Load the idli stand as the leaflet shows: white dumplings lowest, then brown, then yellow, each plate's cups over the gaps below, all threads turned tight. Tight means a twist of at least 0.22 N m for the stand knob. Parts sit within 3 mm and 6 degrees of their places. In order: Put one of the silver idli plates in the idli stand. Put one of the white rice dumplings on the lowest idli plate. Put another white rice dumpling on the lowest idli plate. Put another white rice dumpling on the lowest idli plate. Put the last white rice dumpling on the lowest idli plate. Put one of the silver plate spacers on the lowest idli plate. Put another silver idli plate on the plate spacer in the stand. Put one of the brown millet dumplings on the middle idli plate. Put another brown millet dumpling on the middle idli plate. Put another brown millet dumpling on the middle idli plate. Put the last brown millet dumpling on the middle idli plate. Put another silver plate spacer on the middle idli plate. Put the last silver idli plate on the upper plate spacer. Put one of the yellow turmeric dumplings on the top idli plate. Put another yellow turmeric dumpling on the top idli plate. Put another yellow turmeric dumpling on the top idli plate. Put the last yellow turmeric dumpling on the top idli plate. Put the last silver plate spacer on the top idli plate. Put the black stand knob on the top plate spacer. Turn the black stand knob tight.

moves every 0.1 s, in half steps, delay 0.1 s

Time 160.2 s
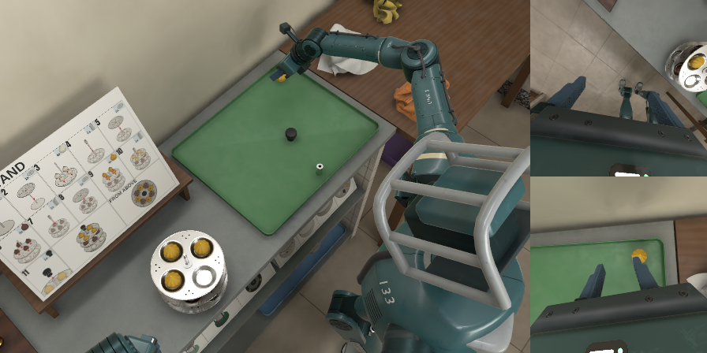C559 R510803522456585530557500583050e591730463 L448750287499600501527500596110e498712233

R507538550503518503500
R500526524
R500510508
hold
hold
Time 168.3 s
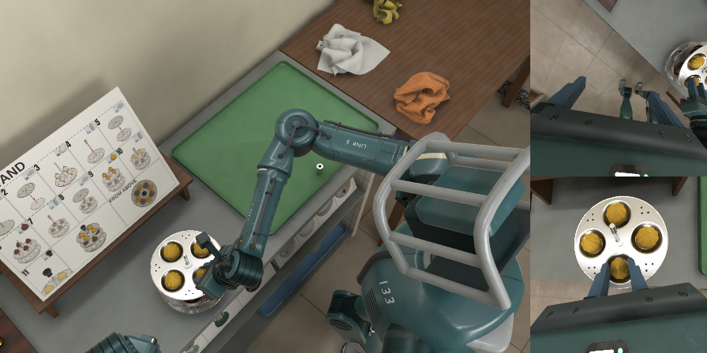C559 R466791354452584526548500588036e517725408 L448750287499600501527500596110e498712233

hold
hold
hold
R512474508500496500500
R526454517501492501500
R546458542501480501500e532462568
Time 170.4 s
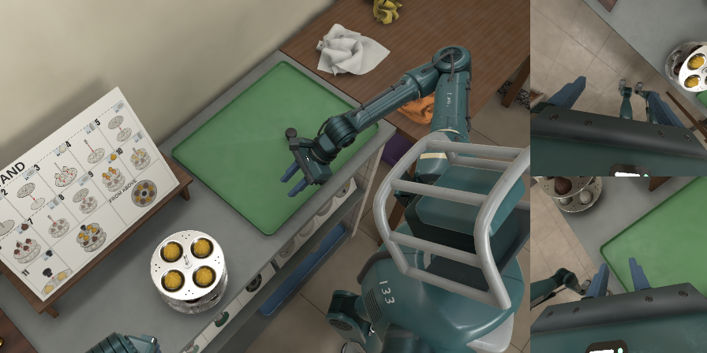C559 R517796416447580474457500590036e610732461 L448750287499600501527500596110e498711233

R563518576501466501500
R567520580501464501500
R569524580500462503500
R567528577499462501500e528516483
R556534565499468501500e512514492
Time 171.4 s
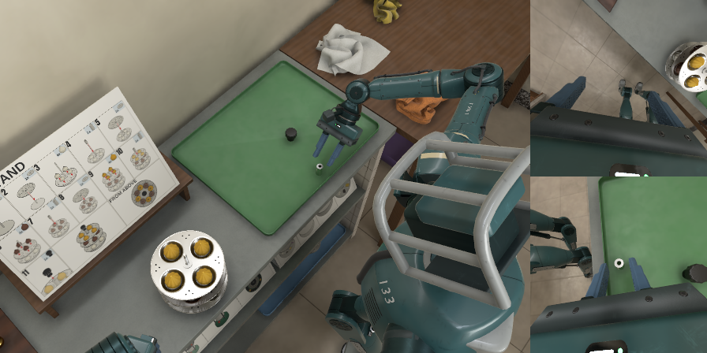C559 R540810444462578451421499561036e628738453 L448750287499600501527500596110e498711233

hold
R492518491500500500496
R487534482500500500492e471480518
R488542484e466478519
R493536490e467486517
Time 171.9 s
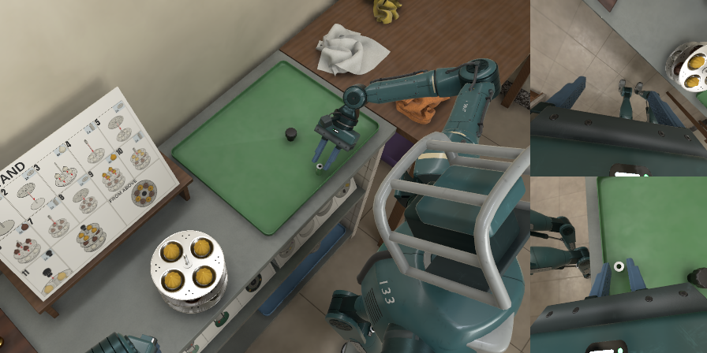C559 R539814442462579451421499561028e626736455 L448750287499600500527500596110e498712233

R497522497
hold
hold
R500500500500500500472
hold
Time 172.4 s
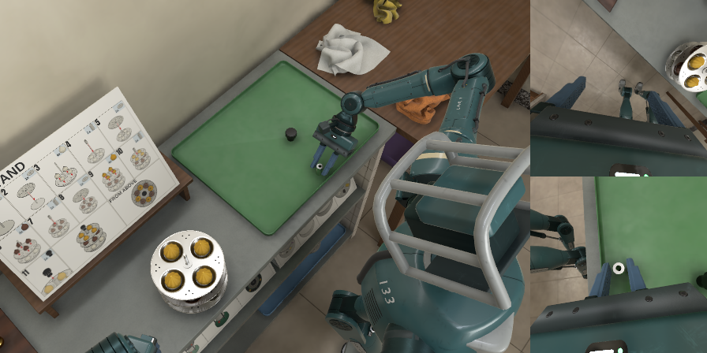C559 R538818441462579451421499561028e622734457 L448750287499600500527500596110e498711233

hold
hold
hold
hold
R497468497
R489436491
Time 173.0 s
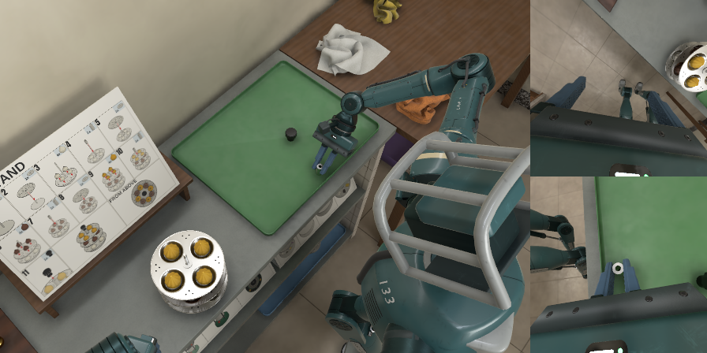C559 R538818441462579451421500561017e622734457 L448750287499600500527500596110e498711233

R473416473
R454418455
R437430439
R426446430
R422458425
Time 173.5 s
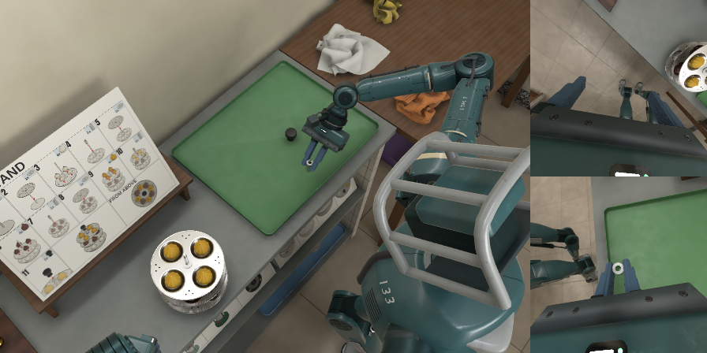C559 R528798431462579452421499561017e622733457 L448750287499600500527500596110e498711233

R419462422
R419462422
R419462422499502501500
R419462422e397480512 Le501500499
R421462421e389476503
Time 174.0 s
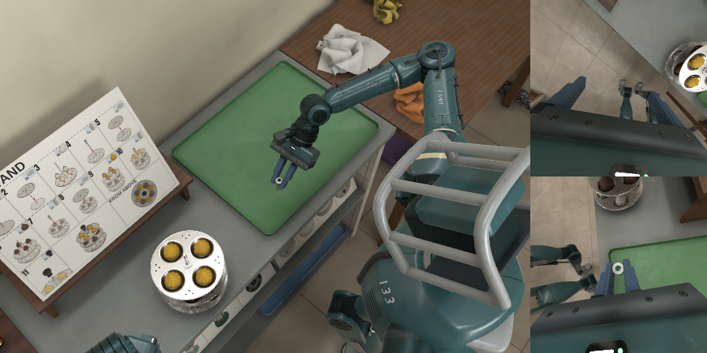C559 R507789411462579452421500561017e600731463 L448750287499600500527500596110e498711233

R419462422e388472496
R422464422e390470486
R420462424
R419462422
R420462424
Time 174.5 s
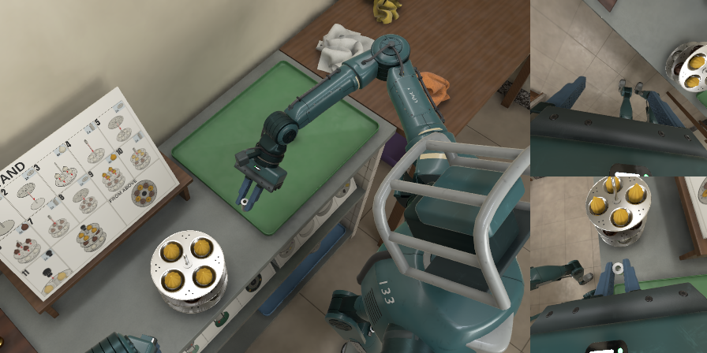C559 R487779390462579452421499562017e571723460 L448750287499600500527500596110e498712233

R420462424e402474454
R420462424e405474445
R420464424e410476439
R422470425e417482435
R426478430497502500500e427486434
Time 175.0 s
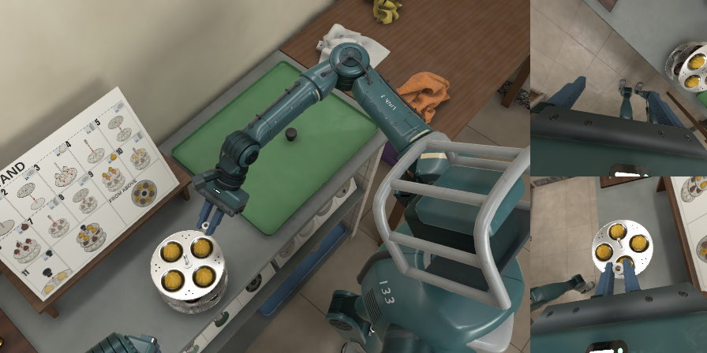C559 R466770370462579452421499562017e546717447 L448750286499600500527500596110e498711233

R441502443e443500446
R462522464
R482522486
R494510497501500501500
hold
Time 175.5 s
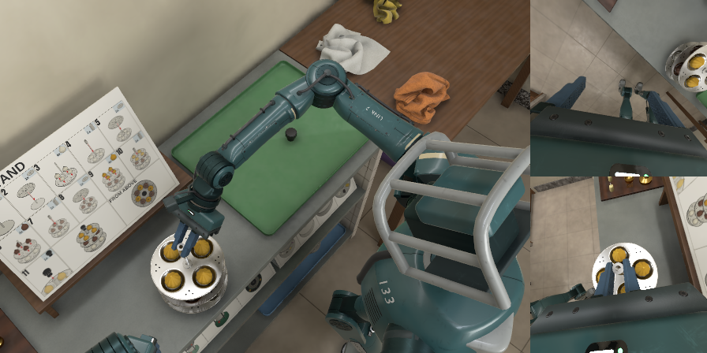C559 R455772359462578451422500562017e533717435 L448750287499600500527500596110e498711233

hold
R503506503
R506512503
R504514502
R501510499
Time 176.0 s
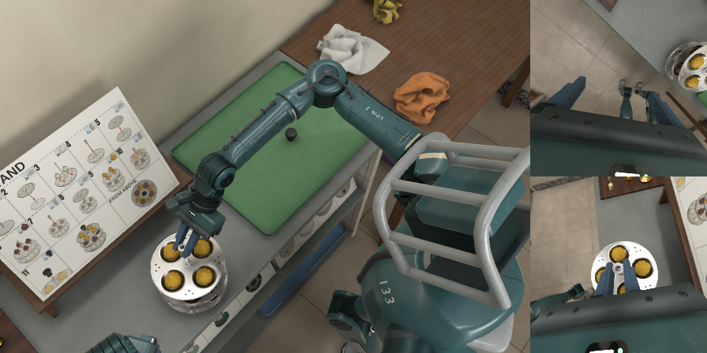C559 R456773360461579452422500562017e533717435 L448750287499600501527500596110e498711233

R500510500
R500510500
hold
hold
hold
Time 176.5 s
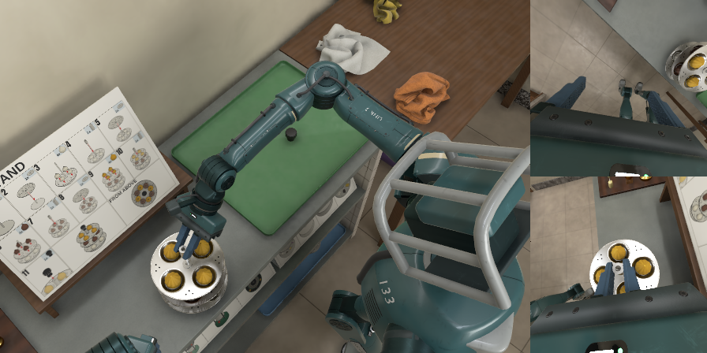C559 R456775360461579452422500562017e533718435 L448750287499600501527500596110e498711233

R500516500
R500534500
R500548500
R499548501
R500538500
R500526500500500500511
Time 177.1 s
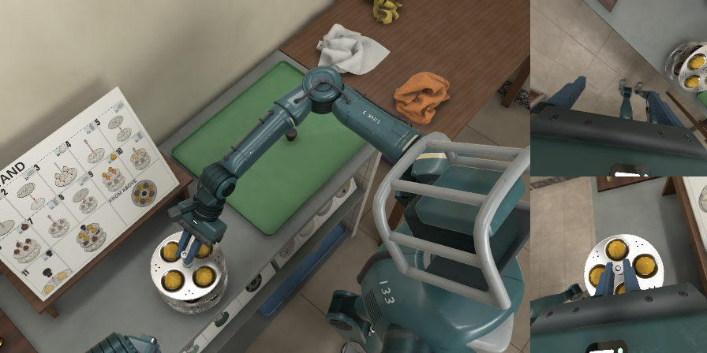C559 R456783360461579452422500562017e532723435 L448750287499600501527500596110e498711233

R500512500
hold
hold
hold
hold
R515484519e518482516
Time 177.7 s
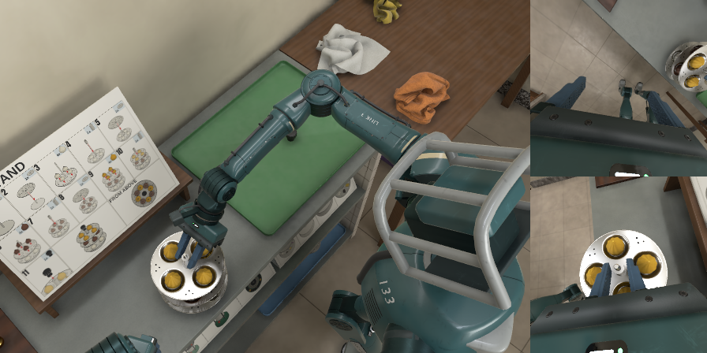C559 R456787359461579452422500562028e531725435 L448750287499600501527500596110e498711233

R532470541501500499500
R546466566503498497503
R555476582506498495504
R559494592509498492500e568488555
R559506595512496489500
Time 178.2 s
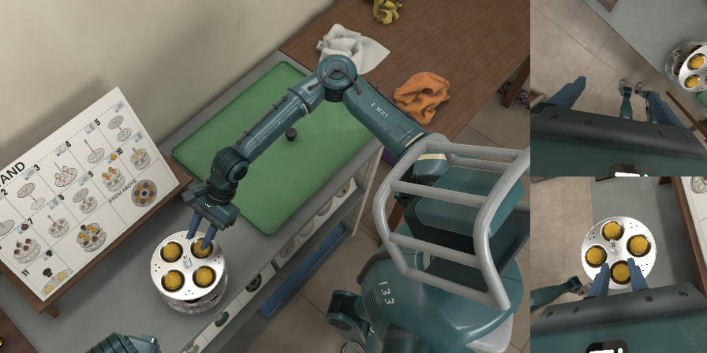C559 R464781372463580453421500562032e541721444 L448750287499600501527500596110e498712233

R556518595513496488500
R554526599515496489505
R554528599515496489500e562506533
R554528599515496489500e555502526
R553524595513496488500
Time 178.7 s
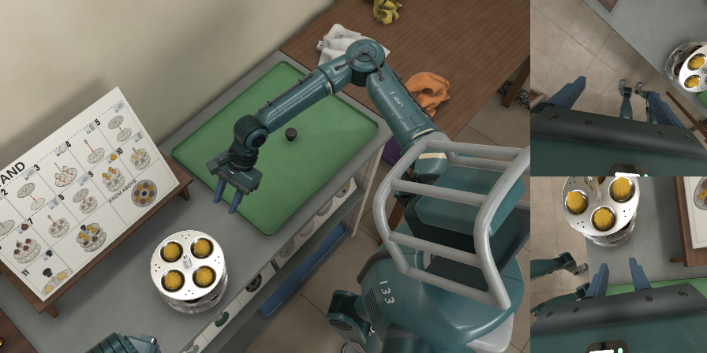C559 R478785397472588462419499559037e558721455 L448750287499600501527500596110e498711233

R554524596513496488505
R553524598515496489500
R554526599515496489500
R554526599515496489500e552506513
R554526599515496489505e546504510
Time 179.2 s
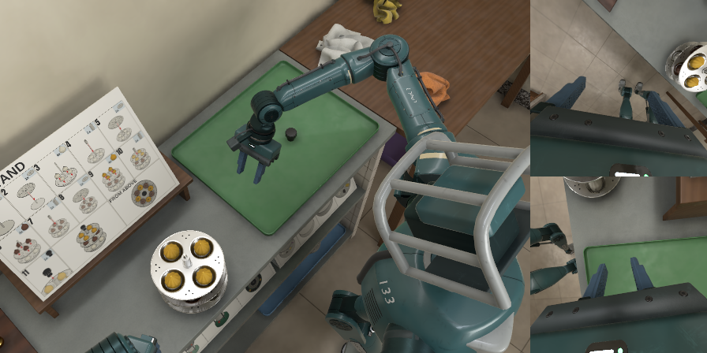C559 R492791422481594472417500556042e572724461 L448750287499600501527500596110e498711233

R553522598516496491500e545506508
R554524596515496489500e541508506
R553524598515496489500e538504503
R554524596515496489504
R553522598516498491500
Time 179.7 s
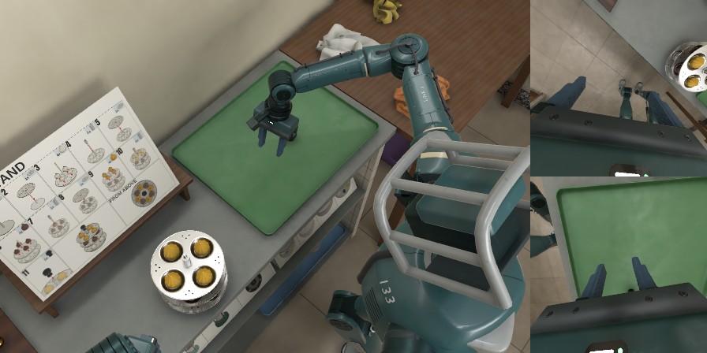C559 R506798448490598484415500553047e584725463 L448750287499600500527500596110e498711233

R553524598516498491500
R550530592516496491500
R544536582513496491503
R531542555510498493500
R514544528507498496500
